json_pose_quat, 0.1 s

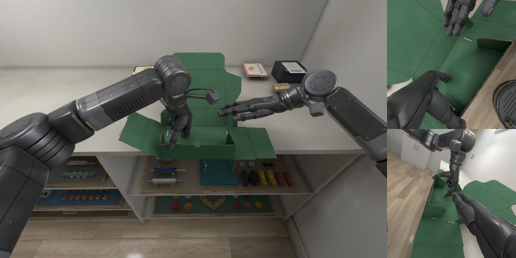R 545 -175 881, -10 28 -95, 32 92 24, 28, tips 55 104 75, 27 143 97, 5 151 106, -18 145 97, -40 121 88. L 517 45 864, -42 22 -88, -84 29 47, 96, tips 15 11 122, 24 -106 124, 6 -106 125, -10 -40 66, -21 -39 60. Base. Head 0 36. Camera 155 -2 1274, 71 0 -71, 0 -100 0
{"right": {"position": [0.545, -0.175, 0.881], "rotation": [0.070, -0.153, -0.977, -0.133], "gripper": 0.028, "thumb": [0.055, 0.104, 0.075], "index": [0.027, 0.143, 0.097], "middle": [0.005, 0.151, 0.106], "ring": [-0.018, 0.145, 0.097], "little": [-0.040, 0.121, 0.088]}, "left": {"position": [0.517, 0.045, 0.864], "rotation": [0.114, 0.557, -0.794, -0.215], "gripper": 0.096, "thumb": [0.015, 0.011, 0.122], "index": [0.024, -0.106, 0.124], "middle": [0.006, -0.106, 0.125], "ring": [-0.010, -0.040, 0.066], "little": [-0.021, -0.039, 0.060]}, "base": [0.000, 0.000, 0.000], "head": [-0.001, 0.630]}

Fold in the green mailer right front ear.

{"right": {"position": [0.564, -0.160, 0.862], "rotation": [0.053, -0.146, -0.961, -0.227], "gripper": 0.029, "thumb": [0.056, 0.104, 0.074], "middle": [0.004, 0.154, 0.102], "little": [-0.040, 0.122, 0.086]}, "left": {"position": [0.516, 0.048, 0.853], "rotation": [0.124, 0.556, -0.789, -0.230], "thumb": [0.014, 0.007, 0.123], "middle": [0.004, -0.123, 0.122], "little": [-0.022, -0.040, 0.059]}, "head": [0.001, 0.629]}
